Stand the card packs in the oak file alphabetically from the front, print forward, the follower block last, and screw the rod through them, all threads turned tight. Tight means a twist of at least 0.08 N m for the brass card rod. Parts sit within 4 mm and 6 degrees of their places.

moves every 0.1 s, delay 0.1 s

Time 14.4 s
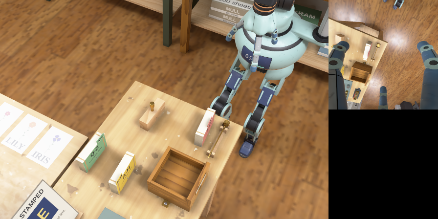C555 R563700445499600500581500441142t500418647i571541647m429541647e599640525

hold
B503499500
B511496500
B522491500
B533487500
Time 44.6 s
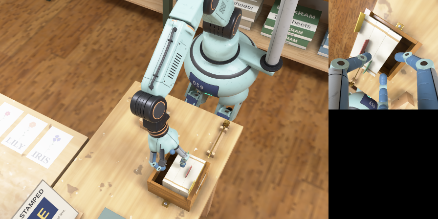C555 R500751378525596487416528547054t500465647i530518647m470518647e521657458

R488493544503501505500t500505498i494496498m507496498
R485501552503501506500t500505500i496497500m505497500
R485505552504501506500
R485506552504501506500i498499501m503498501
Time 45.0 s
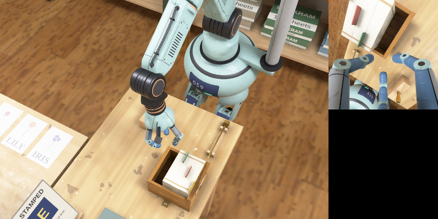C555 R495750396518598489415521549042t500471646i525514646m476514646e523650467

R485507552504501506500t500504500i496498500m503498500
R486507553504501506500t500502499i498499499m502498499
R486506552505501506500t500505498i494496498m507496497
R486506551505501506500t500501500i499499500m502499500
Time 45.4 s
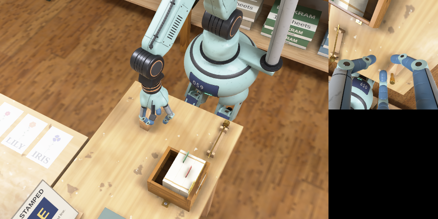C555 R489753419510599494415511551035t500475646i522513646m479512646e527643479

R486507549504501506500t500504499i495497498m505497498
R488506542503501505500t500505499i494497498m506497498
R491504531503500504500t500500501i499500500m501500500
R495502517i503502502m496503502
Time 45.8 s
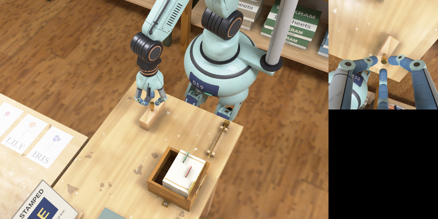C555 R483756439502600498415503553023t500480645i517510644m485509644e530640488

hold
R500500500501500501500
R500500500t500499500
hold
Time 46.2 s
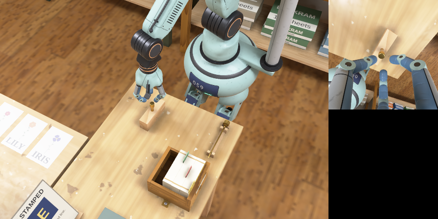C555 R482756442500600500415500553031t500477647i521512646m480512646e531639489

R500501500m499500500
R500506500
R501511500
R501517500
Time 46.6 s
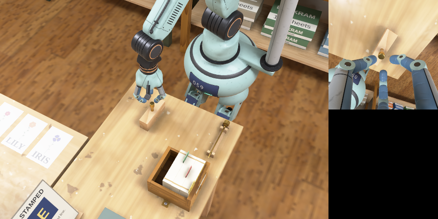C555 R482758442500600500415500553032t500476647i521512646m479512646e530640488

R500520500t500505500i496498500m504498500
R500518501
R501513501t500505500i496498500m504498500
R501507500t500500499i496498500m504497500
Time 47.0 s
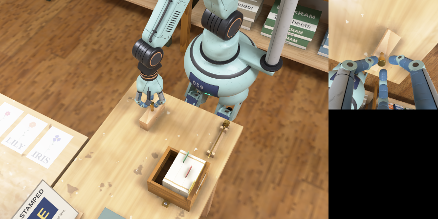C555 R482765442500600500415500553025t500480647i518510646m482511647e527641485

R500502500t500499500i496498500m504497500
Ri496498500m504497500
Ri496497500m504498500
Ri496497500m504498500
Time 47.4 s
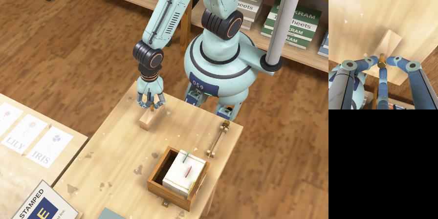C555 R483766442500600500415500553019t500479647i513508647m487507647e526642484

Ri496497500m504498500
Ri499500500m505497500
Rm505497500
Rt500501499i498499499m501499499
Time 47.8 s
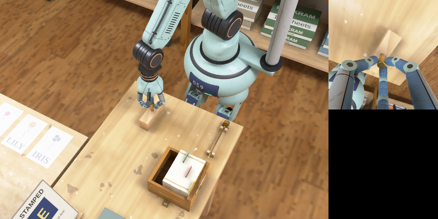C555 R482766442500600500415500553015t500479647i512507647m490506647e526642484

Rt500507497i491495495m507496495
Rt500511496i486491492m511493492
Rt500511496i486491492m513493492
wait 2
R500491500
R500480499i489491493m511493493
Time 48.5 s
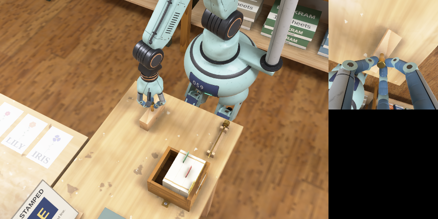C555 R483766442500600500415500553011t500480646i509507646m492505646e526642484

R501468495
R502461487t500512494i489490492
R504466473501500499500t500514494i487489491m513492491
R507475459502499498500t500515493i485488490m515491490
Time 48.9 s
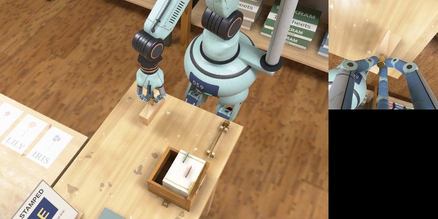C555 R484750436500600500415500553010t500480646i509506646m493505646e532639489

R508483451503498498500t500516493i485487489m515490489
R508486450
R508487449502499498500
R508487449502499498500
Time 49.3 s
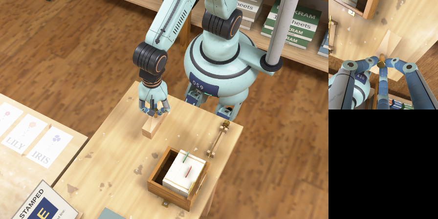C555 R487744417502600504414500551010t500480647i508506646m493504645e529642481

R508488449501498499500
R508488450501498499500
R508487451502499498500
R508488453501499498500t500516492i486486489m514490490
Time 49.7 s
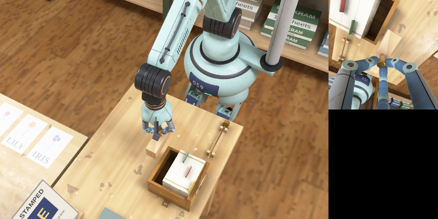C555 R491738392504600508413500549010t500480647i508506646m493504645e524652463

R506490460501499499500
R505493471
R503496485500499500500
R501498496
